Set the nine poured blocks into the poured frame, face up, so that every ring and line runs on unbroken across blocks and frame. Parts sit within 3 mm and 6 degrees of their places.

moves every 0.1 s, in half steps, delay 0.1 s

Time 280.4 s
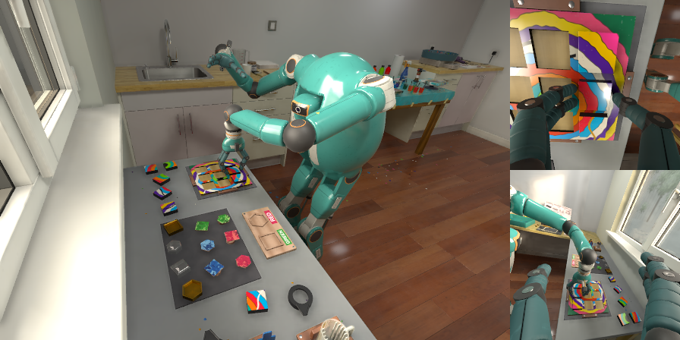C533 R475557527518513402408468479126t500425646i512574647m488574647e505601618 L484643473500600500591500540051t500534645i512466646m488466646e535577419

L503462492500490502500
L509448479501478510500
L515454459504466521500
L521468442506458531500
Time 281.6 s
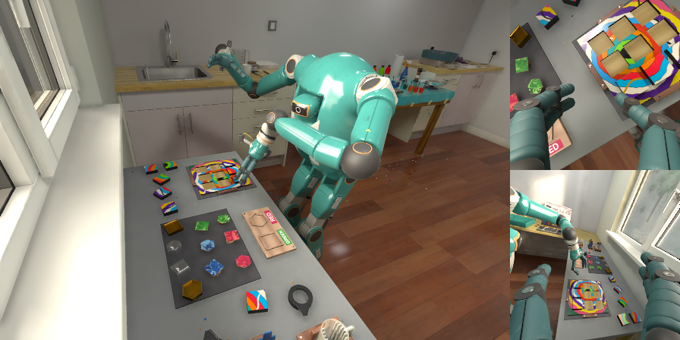C533 R475557527518513402408468479126t500425646i512574647m488574647e505602618 L495629437453588491506513599059t500539645i512463646m488463646e572578387

L523496426524432505500
L522496428525432507500
L521496426525430509500
L521496424523430509500
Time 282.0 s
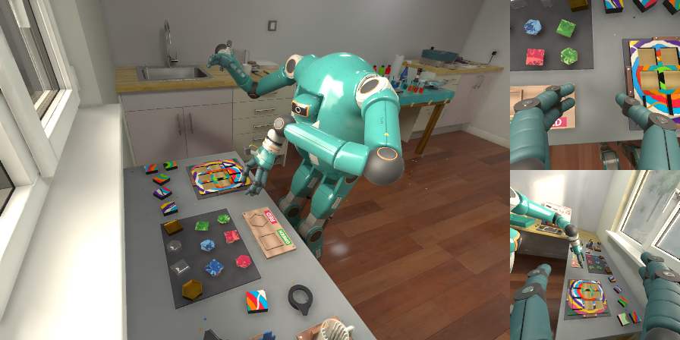C533 R475557527518513402408468479126t500425646i512574647m488574647e505602618 L500628423455588485461496592059t500539645i512463646m488463646e582578384

L521494424521432507500
L521494422519434506500
L523494420520434504500
L524494416520434504500
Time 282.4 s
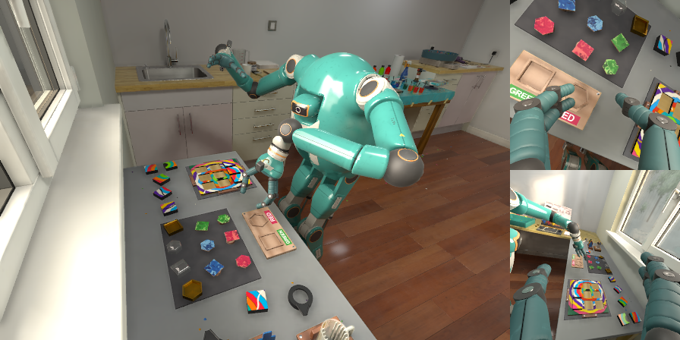C533 R475557527518513402408468479126t500425646i512574647m488574647e505602618 L505626406460589477422480559059t500539645i512463646m488463646e592577382

L524494412520438504500
L524494412518444504500
L521494420515456506500
L517496444509470505500
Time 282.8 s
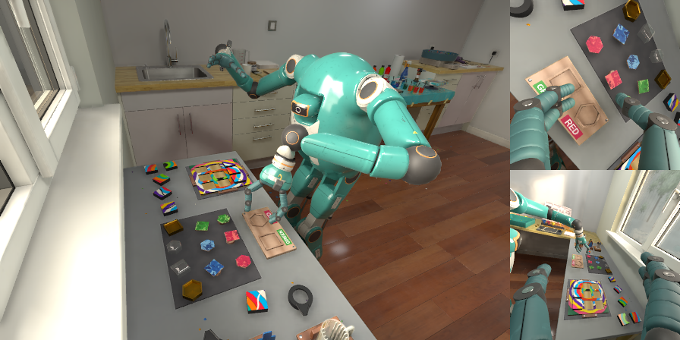C533 R475557527518513402408468479126t500425646i512574647m488574647e505602618 L511625386468591474406471515059t500539645i512463646m488463646e600574380

L509498475
L500500496500498500500
hold
hold
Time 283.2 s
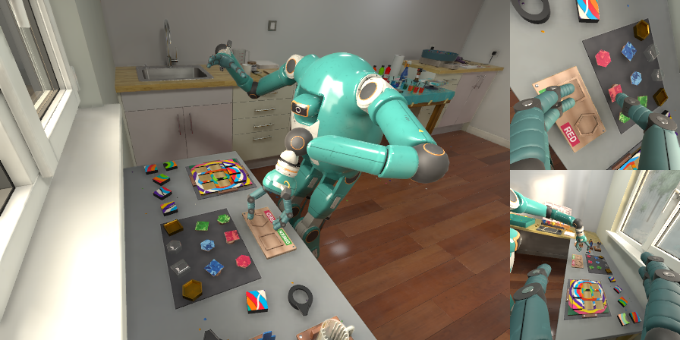C533 R475557527518513402408468479126t500425646i512574647m488574647e505602618 L512625381469591474405469506059t500539645i512463646m488463646e603573380

hold
B501500500
B507504504
B519510511
B532516519
B543521525
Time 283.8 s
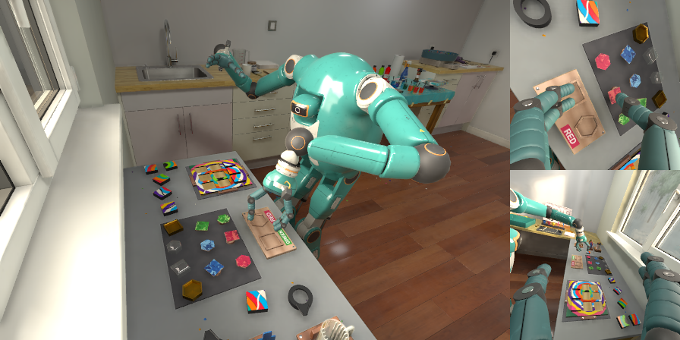C533 R473557523519512403408468478126t500425646i512574647m488574647e501601614 L512624378469591473405469505059t500539645i512463646m488463646e603573377

B549525529
B551526529
B548524528
B541521524
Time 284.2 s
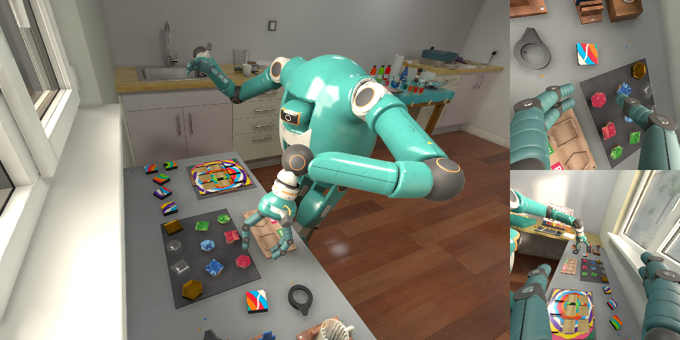C533 R458557494527513405410468470126t500425646i512574647m488574647e479601588 L509625353472591471405469497059t500539645i512463646m488463646e600573361

B531516519
B519509512
hold
hold
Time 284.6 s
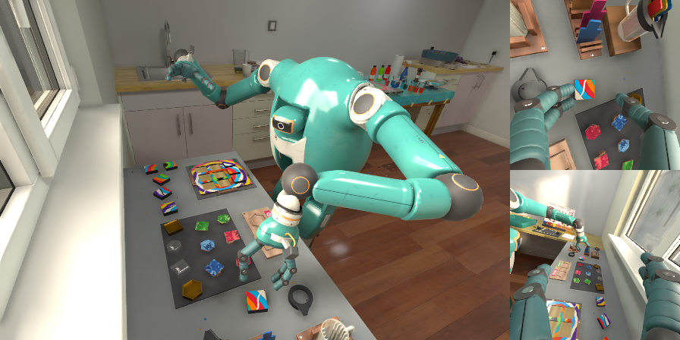C533 R449557473533513407412468464126t500425646i512574647m488574647e465601569 L509625335473591469405469491059t500539645i512463646m488463646e600573349

hold
hold
hold
hold
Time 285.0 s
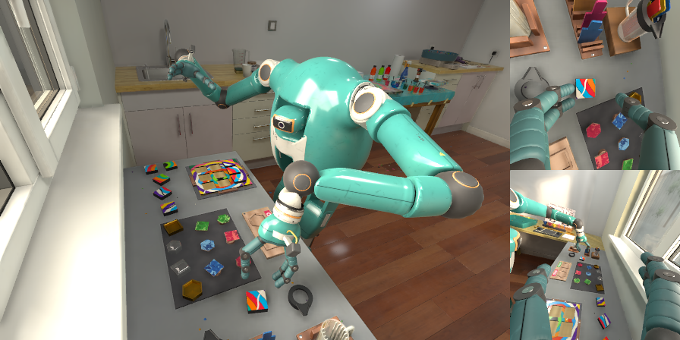C533 R450557474533513406412468465126t500425646i512574647m488574647e465601569 L510625336473591469405469491059t500539645i512463646m488463646e600573349

hold
L500514500511500491500
L500530496522500480500
L498540496529500475500
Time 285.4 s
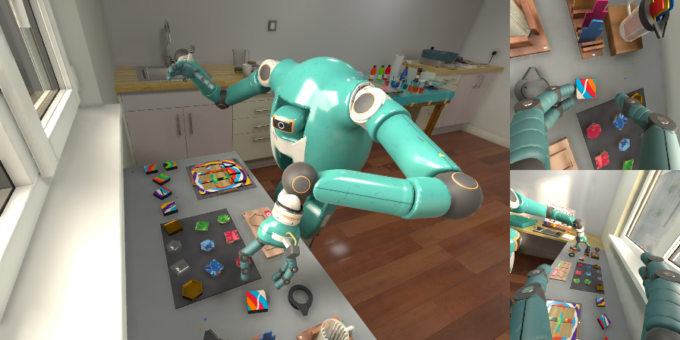C533 R450557474533513406412468465126t500425646i512574647m488574647e465601569 L510626336476593472405472490059t500539645i512463646m488463646e598573349

L498540498531500473500
L500538498529500473500
L500530498523500478500
L498518500513500489500
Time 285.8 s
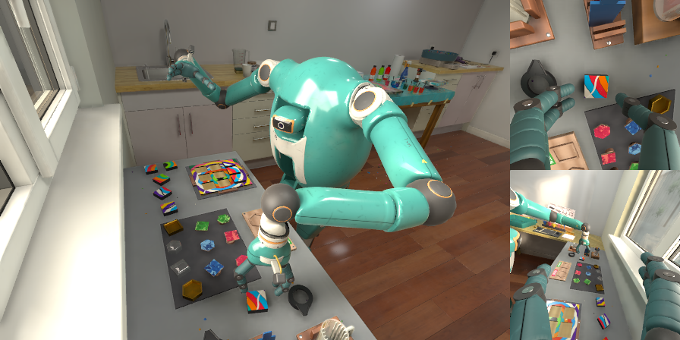C533 R449557474533513406412468465126t500425646i512574647m488574647e465601569 L510635336495600494401494486059t500539645i512463646m488463646e587578349

L500506500504500496500
hold
hold
L496508500
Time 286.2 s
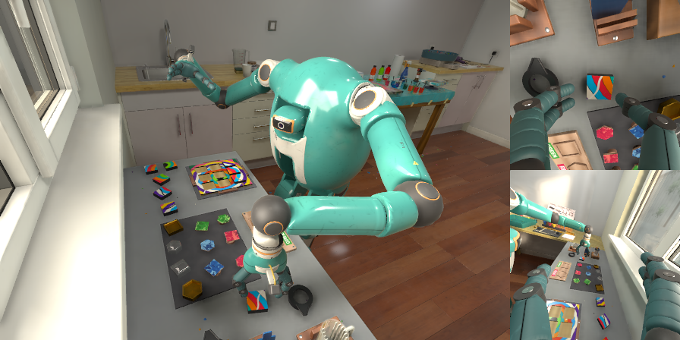C533 R450557474533513406412468465126t500425646i512574647m488574647e465601569 L510637336500600500401500486059t500539645i512463646m488463646e583579350

L492518499498500500500
L490522499
L492522499
L496522500
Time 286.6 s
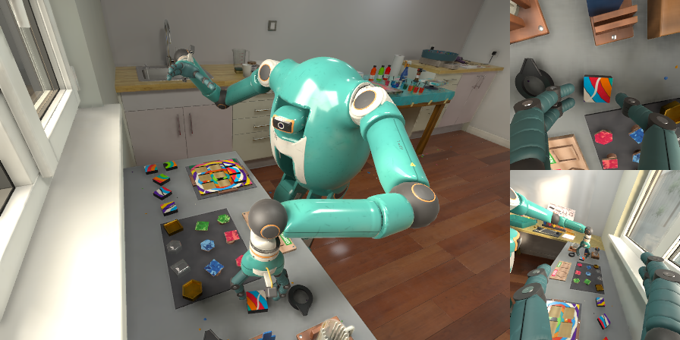C533 R449557474533513406412468465126t500425646i512574647m488574647e465601569 L509640336500600500401500486059t500539645i512463646m488463646e582580350

L500520500t500496500i500504500m500504500
L500516500t500488500i500512500m500512500
L498510500t500496500i500503500m500502500
Lt500498500i500502500m500502500
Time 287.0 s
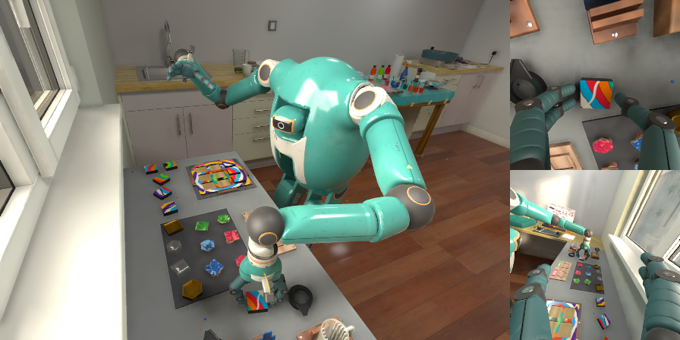C533 R449557474533513406412468465126t500425646i512574647m488574647e465601569 L509645336500600500401500486047t500533645i512468647m488468646e581583351

Lt500501500i500501500m500505500
L500500500i500501500m500505500
Li500501500
Lt500498500i500501500m500501500
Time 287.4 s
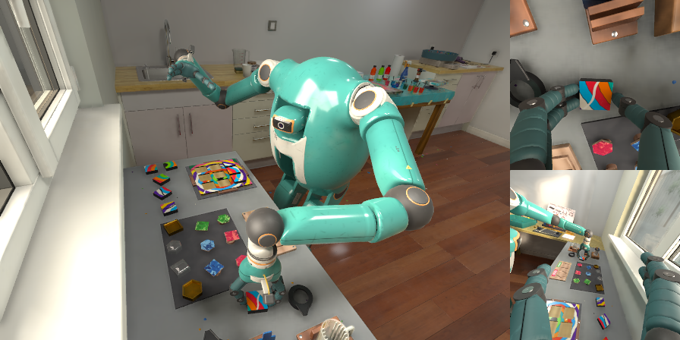C533 R449557474533513406412468465126t500425646i512574647m488574647e465601569 L508645336500600499401500486046t500533645i512469647m488471646e581583351

Lt500493498i500504499m500503499
L500496500500502502500t500489498i500508499m500506499
L500470504498508502500t500489497i500508498m500508498
L496446516496516504500t500489498i500508498m500509498
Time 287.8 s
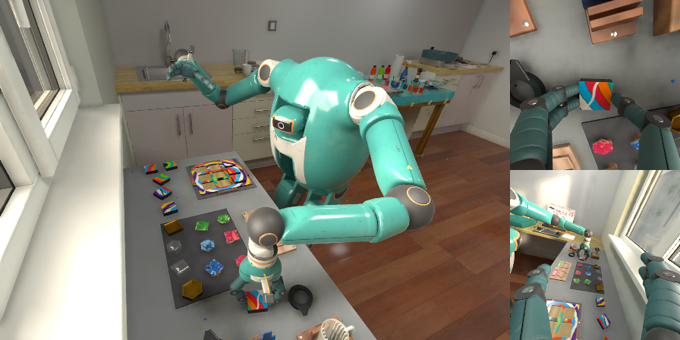C533 R449557474533513406412468465126t500425646i512574647m488574647e465601569 L508644336500600499401500487042t500531645i512471646m488471646e582582351

L485442541489528509500i500509498m500510498
L478454566480540516500
L475470578473546521500
L472484583471550523500
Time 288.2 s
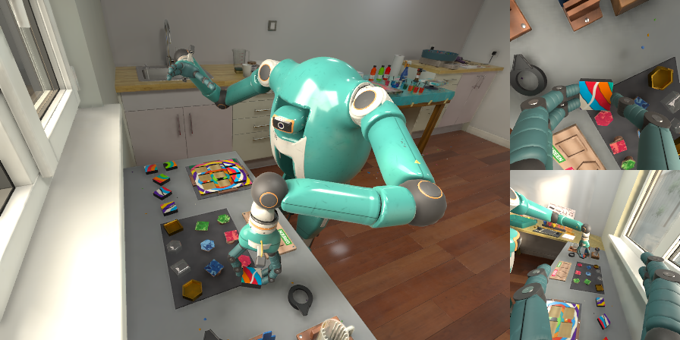C533 R449557474533513406412468465126t500425646i512574647m488574647e465601569 L504633346489599489401491512042t500531645i512471646m488472646e584578349

L472494583471554523500
L470498583471556521500
L470500587472560515500
L468500587475564507500
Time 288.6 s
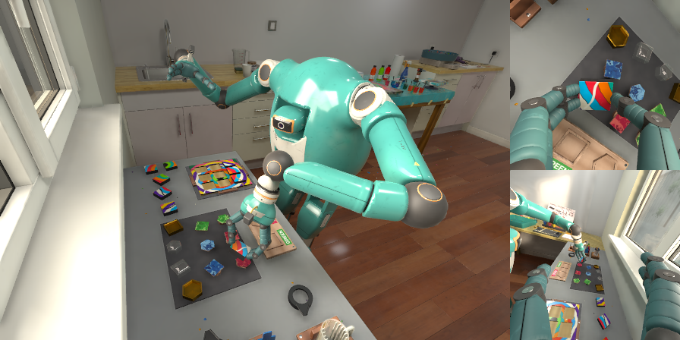C533 R449557474533513406412468465126t500425646i512574647m488574647e465602569 L497631365466591476418484554042t500531645i512471646m488472646e586580350

L466500589478566499500
L464500588479568491500
L466500589479570490500
L466500587479570491500
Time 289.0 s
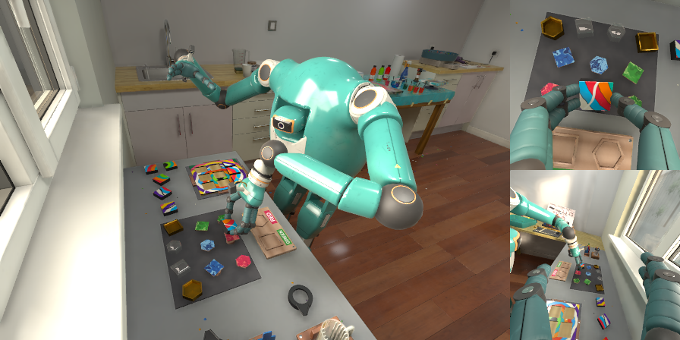C533 R449557474533513406412468465126t500425646i512574647m488574647e465601569 L489631384457588481456498590042t500531645i512471646m488472646e576583351

L466500589479570493500
L466500589479570493500
L464500588479568491500
L464500588479568490500
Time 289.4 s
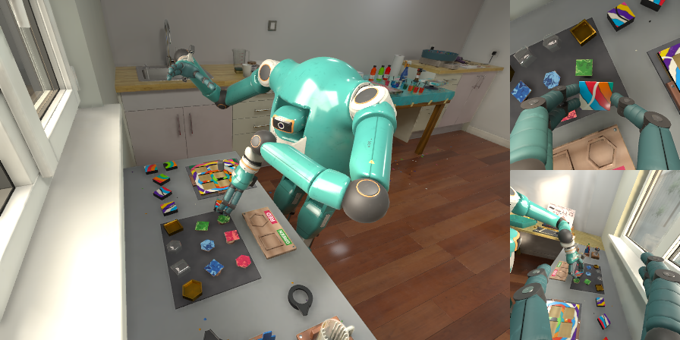C533 R449557474533513406412468465126t500425646i512574647m488574647e465601569 L481631404454588490508515598042t500531645i512471646m488472646e561582355

L464500586484566482500
L464498582487562472500
L464498580490558467500
L464500580490554463500
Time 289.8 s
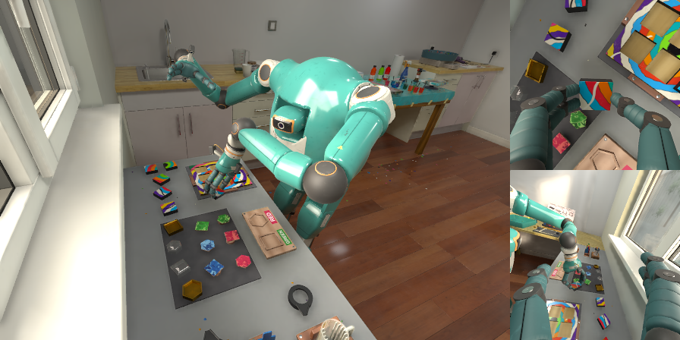C533 R449557474533513406412468465126t500425646i512574647m488574647e465601569 L473631424467594499556520580042t500531645i512471646m488472646e541578364

L464504582492552463500
L464512582494550465500
L468530571497544473500
L476542554498534484500
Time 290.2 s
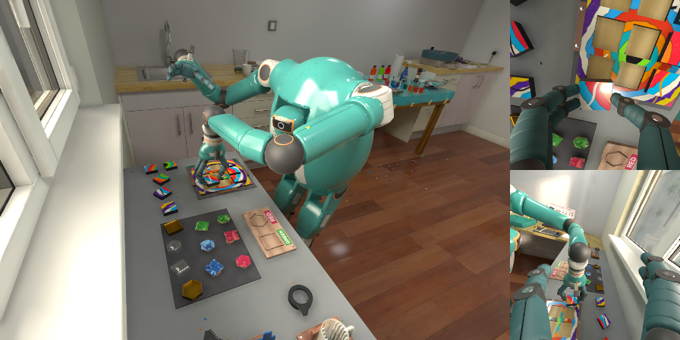C533 R449557474533513406412468465126t500425646i512574647m488574647e465601569 L465635443497600501588502548042t500531645i512471646m488472646e517573387

L489530529499520494500
L497510508
L498500498500500500500
hold
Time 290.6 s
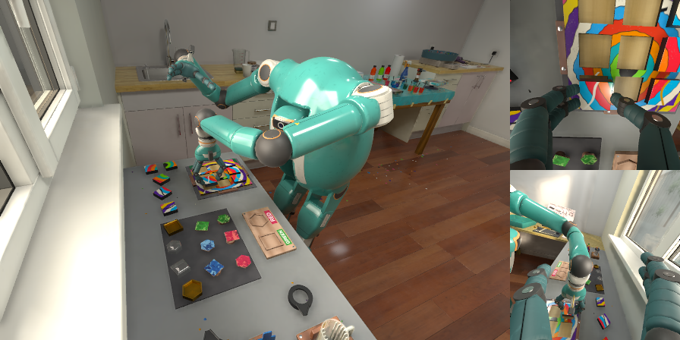C533 R449557474533513406412468465126t500425646i512574647m488574647e465601569 L464639447500600501592500540042t500531645i512471646m488472646e515574393

hold
L500500500
L498504500
L496506500500502500500
L496508502
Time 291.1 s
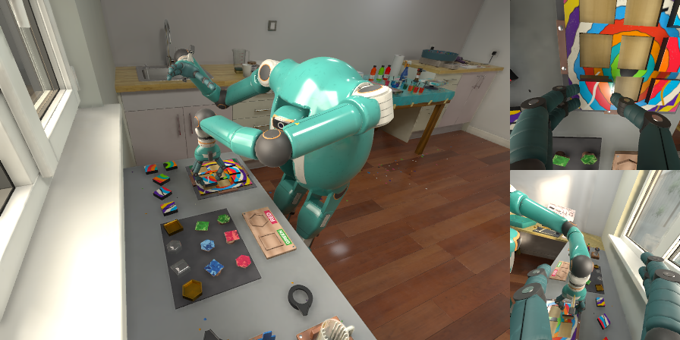C533 R449557474533513406412468465126t500425646i512574647m488574647e465601569 L463639447500600501592499540042t500531645i512471646m488472646e514575393

L496508502
L498508500
L500508500
L500510500
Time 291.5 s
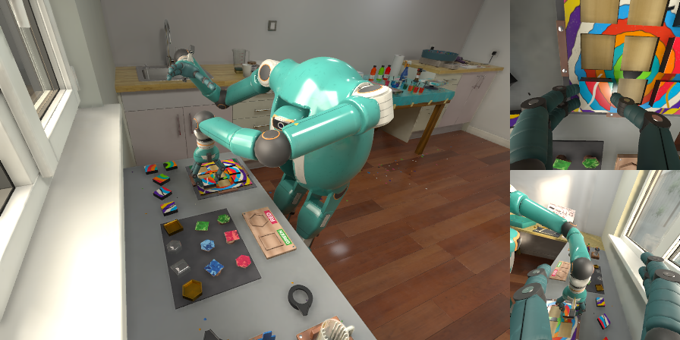C533 R449557474533513406412468465126t500425646i512574647m488574647e465601569 L462641447501600501592499539042t500531645i512471646m488472646e514575394

L500508500
L500506500
L500506500
hold
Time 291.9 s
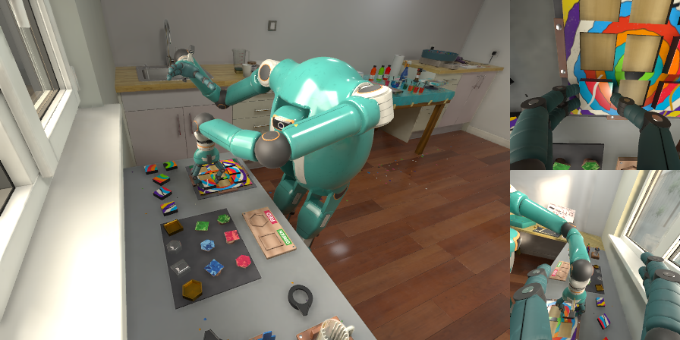C533 R449557474533513406412468465126t500425646i512574647m488574647e465601569 L462642447501600501592499539042t500531645i512471646m488472646e514576394

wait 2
Lt500494499i500504499m500505499
Lt500501500i500501500m500501500
Lt500502500i500498500m500498500
Lt500503500i500497500m500497500
Lt500503500i500496500m500496500
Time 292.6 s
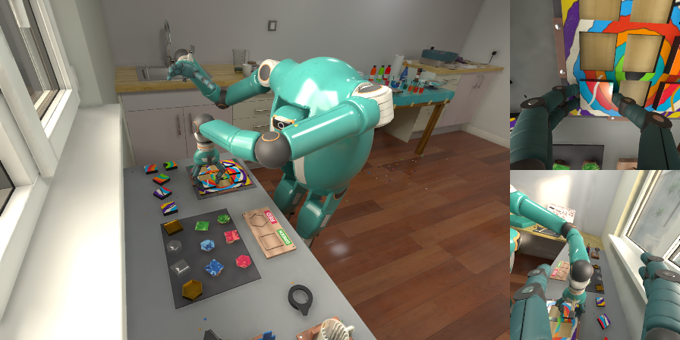C533 R449557474533513406412468465126t500425646i512574647m488574647e465601569 L462643447500600501592499539046t500533645i512470646m488470646e514576394

hold
Lt500501500
hold
R494512497507502507500t500502501i500499501m500499501 L502486498
R487532490520506518500t500508503i500494502m500494502 L505460495500498502500
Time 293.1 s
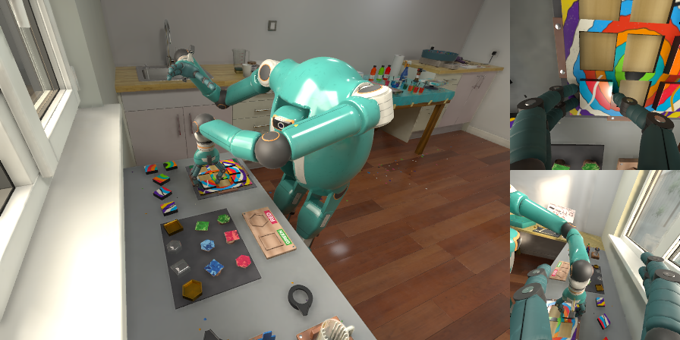C533 R449557474533513406412468465126t500425646i512574647m488574647e465601569 L462643447500600501592499539050t500535645i512467646m488468646e514576394

R480548486531508530500t500505500i500495500m500495500 L516444480501492508500i500499500m500498500e517480460
R474560481538510535500t500503499 L535444456502488518500e541484424
R470566478540510537500t500500498 L550456435501484528500e564488403
R468566478540510539500t500502499i500498499m500498499 L557466426502480534500e581494397
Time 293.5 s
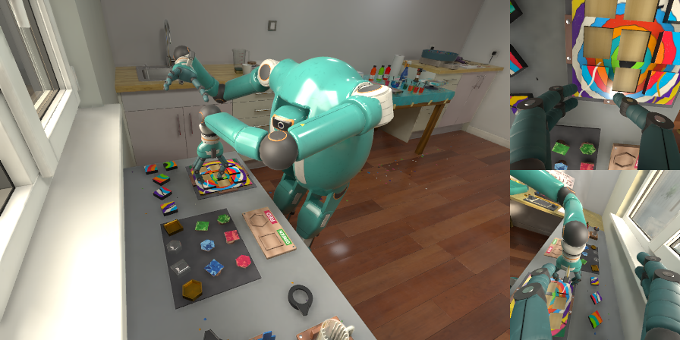C533 R445568471523538410417459462120t500431647i512568648m488568648e462593572 L466632442493600501590506544051t500535645i512467646m488467646e519572385

R468568478540510539500t500503500i500496500m500496500 L561476423502480538500e594500402
R467570476542508539500t500504500i500496500m500496500 L563482423500478538500e603504411
R465572474542508537500t500504500i500496500m500496500 L566480421500476532500
R465576474542506533500i500496500m500496500 L566480417500474520500
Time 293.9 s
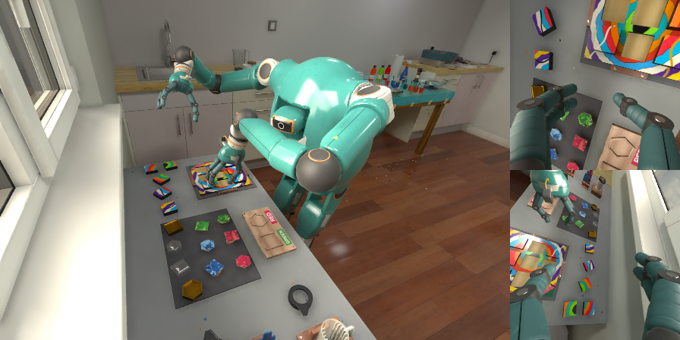C533 R436586466499570428430448451113t500434646i512565647m488565647e454580569 L481626423462592497574532559051t500535645i512467646m488466646e545572359

R463582476545504529500t500502500i500496500m500496500 L567482413499472510500
R461586475545502525500t500502500i500496500m500496500 L567480411500470502500
R463590474546498517500t500508500i500496500m500496500 L567480411500470498500
R463592474549496508500t500503500i500496500m500496500 L565480411500468498500
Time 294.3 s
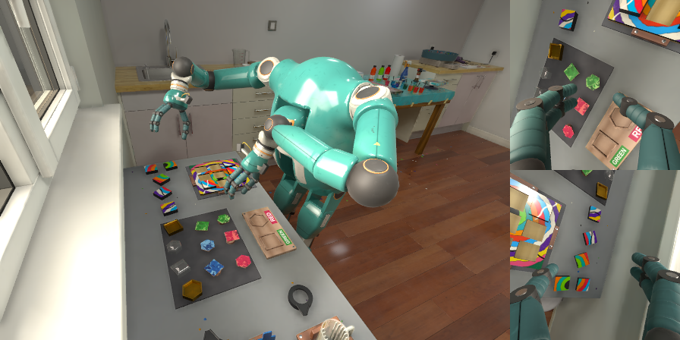C533 R429602461482586452439452437106t500437646i512560647m488560647e448578559 L494621406456589489559537572051t500535645i512466646m488466646e562568351

R465592474549494498500t500508500i500496500m500496500 L565480411500468496500
R469590476544492485500t500501500i500496500m500496500 L565480411501470492500
R476580483539492476500t500508500i500496500m500496500 L565480413499470492500
R483566488531492473500t500503500i500496500m500496500 L565480413495468491500
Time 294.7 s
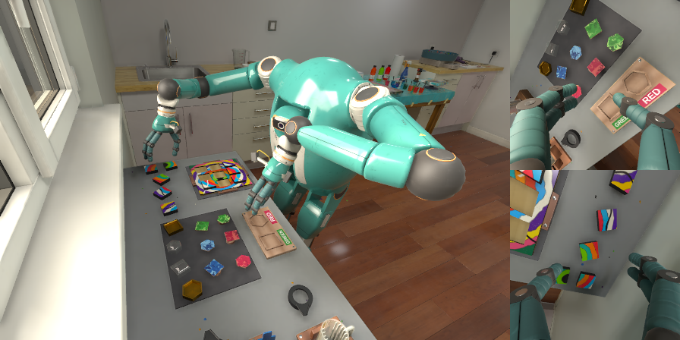C533 R421623456485598484443478421095t500444646i512556647m488556647e443581538 L509617385463591480541535584051t500535645i512466646m488466646e585558347

R489544493518496480500t500502500i500496500m500496500 L562480415491470495500
R496520498507500491500t500500499i500496500m500496500 L563480413488472499500
R500502500502500498500t500501500 L565480413488474501500
Rt500503500i500498500m500498500 L567480413492476501500
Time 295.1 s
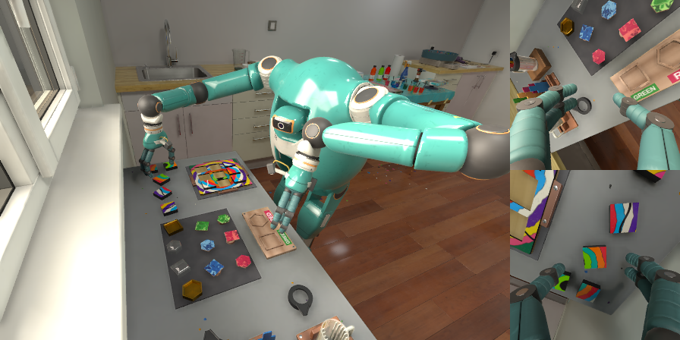C533 R418633455500600500444500417088t500447646i512552647m488552647e443582525 L523612366472590467522539589051t500535645i512466646m488466646e604546350

Rt500502500i500498500m500498500 L560482418496482502500
R498502500t500508500i500493500m500493500 L553484428500486504500
Rt500501500i500499500m500499500 L536488450502490504500
Rt500507500i500494500m500494500 L517494478
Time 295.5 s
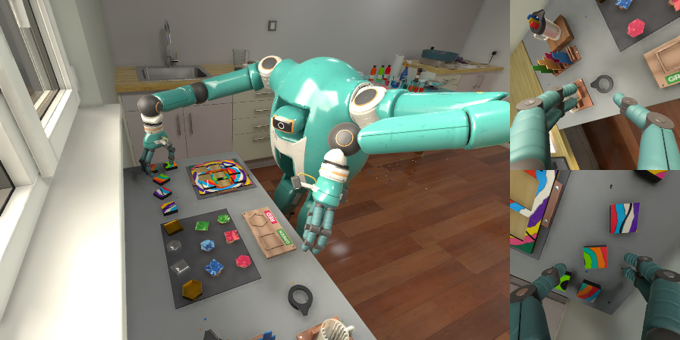C533 R418633455500600500444500417082t500450646i512549647m488549647e443582525 L537608348475588460508543590051t500535645i512466646m488466646e621533359

R500500500t500497500i500503500m500503500
hold
hold
hold
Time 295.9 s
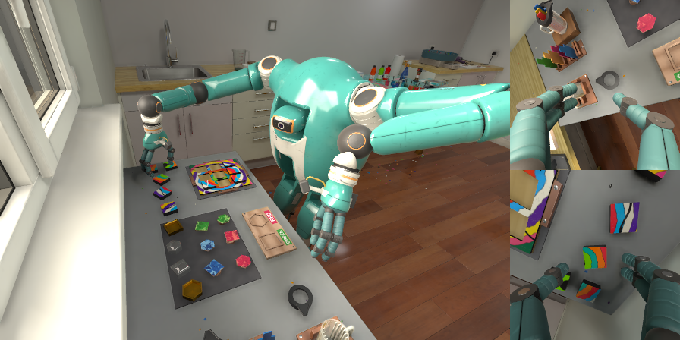C533 R418633455500600500444500417079t500451646i512547647m488547647e443582525 L539607345475588460506543590052t500535645i512466646m488466646e623530361

R499512506t500505500i500496500m500496500
R497524510t500506500
R497534512
R495538509i500496500m500496500
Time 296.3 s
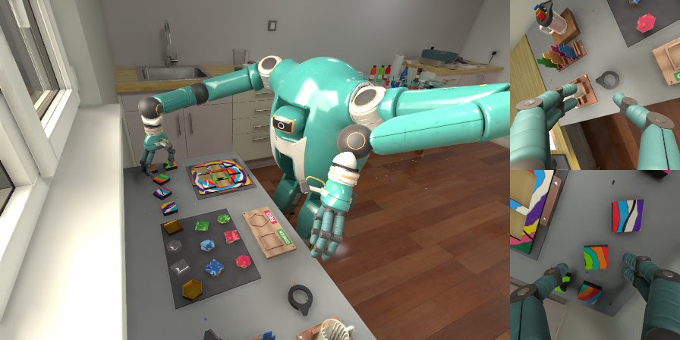C533 R418636456500600500444500417075t500454646i512546647m488546647e443584527 L539607345475588460506543590052t500535645i512466646m488466646e623530361

R497540508i500495500m500495500
R500536504498500500500
R500530502t500502500i500496500m500496500
R500524502i500498500m500498500
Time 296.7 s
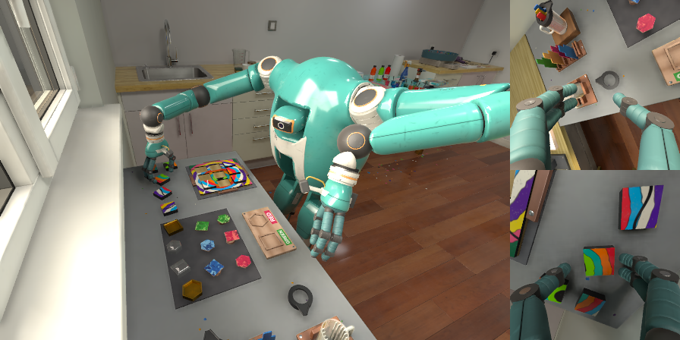C533 R418644458500600500444500417069t500455646i512542647m488542647e444587527 L539607345475588460506543590052t500535645i512466646m488466646e623530361

R500516500t500510499i500493499m500493499
R500512500t500502500i500498500m500498500
R502512502t500507499i500494499m500494499
R502512502i500496500m500496500
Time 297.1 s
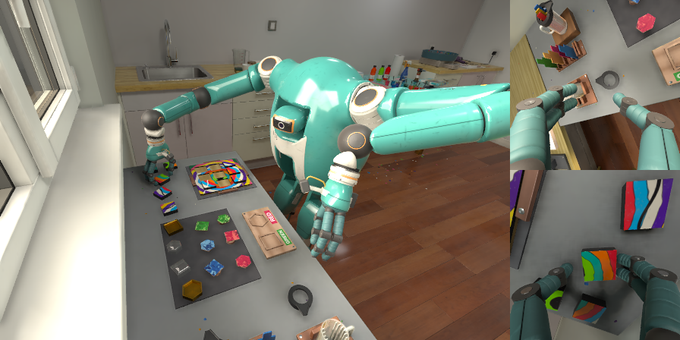C533 R417646457500600499444499417062t500459645i512538646m488539646e445588528 L539607345475588460506543590052t500535645i512466646m488466646e623530361

Rt500504500i500498500m500497500
Rm500499500
Rt500501501i500501501m500501501
R502516502
R502518502t500499500
R500502500i500502500 L498500500
hold
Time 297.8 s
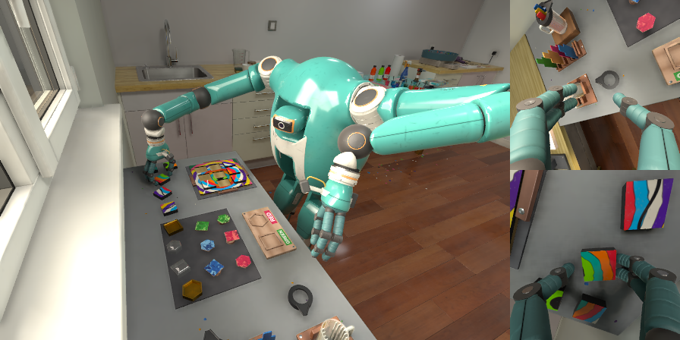C533 R417646457500600499444499417059t500461645i512537646m488537646e445588527 L539607345475588460506543590052t500535645i512466646m488466646e623530361

R500502500i500501500m500501500
hold
L500500500
hold
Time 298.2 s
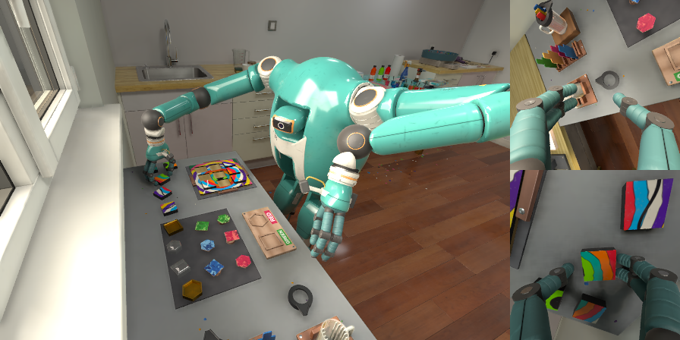C533 R417646457500600499444499417061t500460645i512538646m488537646e445588528 L539607345475588460506543590052t500535645i512466646m488466646e623530361

Rt500499500i500501500m500502500
R501498494m500503500
R501496490t500506500i500494500m500495500
R501498492t500512500i500488500m500488500
Rt500512500
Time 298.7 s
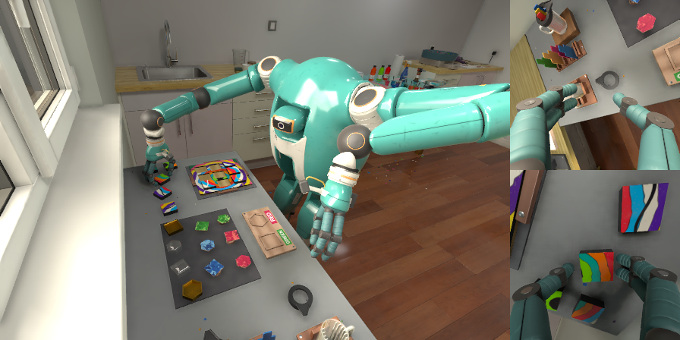C533 R417646456500600499444500417058t500462645i512537646m488537646e445588526 L539607345475588460506543590052t500535645i512466646m488466646e623530361

R500500500t500502500i500499500m500499500
Rt500505499i500497499m500497499
Rt500509498i500494499m500494499
Rt500512497i500491498m500491498
Ri500491499m500491499
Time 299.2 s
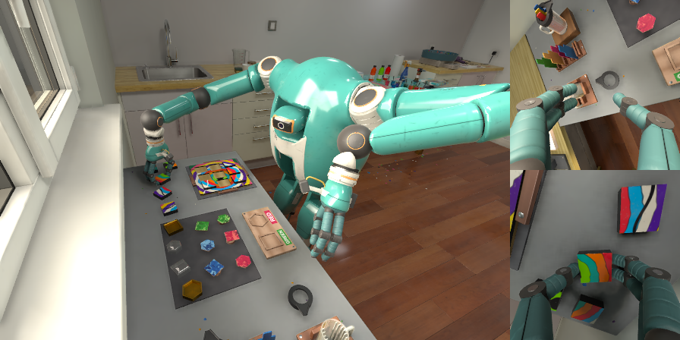C533 R417646456500600500444500417043t500470645i512530646m488530646e445588526 L539607345475588460506543590052t500535645i512466646m488466646e623530361

hold
hold
R504472498498496504500i500491498
R514444500495490509500
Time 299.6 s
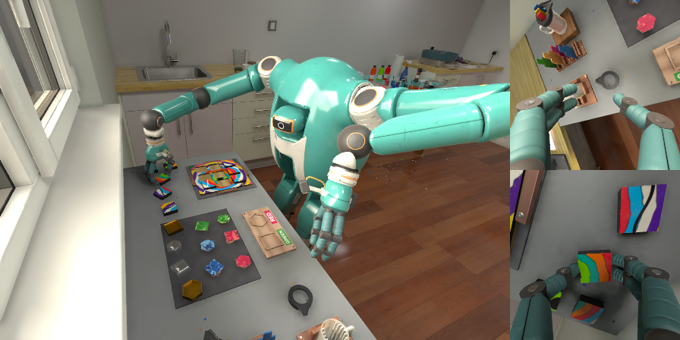C533 R418645456500600499445499417042t500470645i512530647m488530646e445588526 L539607345475588460506543590052t500535645i512466646m488466646e623530361

R534440500488482521500
R558456501482474530500
R581468499482464534500
R595480497484458530500
